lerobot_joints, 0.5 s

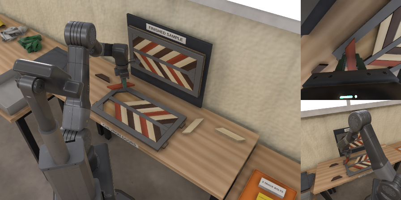R joints 24 42 83 0 55 61, 506 -269 80, 0 0 -100, -100 -8 0, 30. Torso joints 478. Base. Camera -690 -170 1124, 70 -15 -70, -21 -98 -1
{"j1.pos": 24.0, "j2.pos": 41.8, "j3.pos": 83.1, "j4.pos": 0.3, "j5.pos": 55.0, "j6.pos": 61.3, "grip.pos": 27, "t1.pos": 477.9, "forward.pos": 0.0, "left.pos": 0.0, "turn_left.pos": 0.0}

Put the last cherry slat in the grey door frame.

{"j1.pos": 32.1, "j2.pos": 39.9, "j3.pos": 90.9, "j4.pos": 0.0, "j5.pos": 49.2, "j6.pos": 61.9, "grip.pos": 18, "t1.pos": 477.9, "forward.pos": -0.1, "left.pos": 0.2, "turn_left.pos": 0.0}
